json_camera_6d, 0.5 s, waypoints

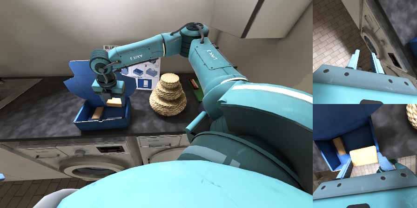R -197 -6 493, -11 60 79, 99 7 9, 69. L -464 222 284, -32 45 83, 66 -53 54, 33. Base. Head -43 44. Camera 482, 0 -72 -69
{"right": {"position": [-0.197, -0.006, 0.493], "rotation": [0.007, -0.794, 0.607, 0.994, 0.074, 0.085], "gripper": 0.069}, "left": {"position": [-0.464, 0.222, 0.284], "rotation": [-0.682, -0.720, 0.129, 0.659, -0.527, 0.537], "gripper": 0.033}, "base": [0.000, 0.000, 0.000], "head": [-0.751, 0.768]}

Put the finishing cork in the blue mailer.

{"right": {"position": [-0.235, 0.073, 0.544], "rotation": [-0.091, -0.837, 0.539, 0.996, -0.063, 0.070], "gripper": 0.059}, "left": {"position": [-0.464, 0.223, 0.284], "rotation": [-0.682, -0.720, 0.130, 0.659, -0.528, 0.536], "gripper": 0.033}, "base": [0.000, 0.000, 0.000], "head": [-0.750, 0.768]}
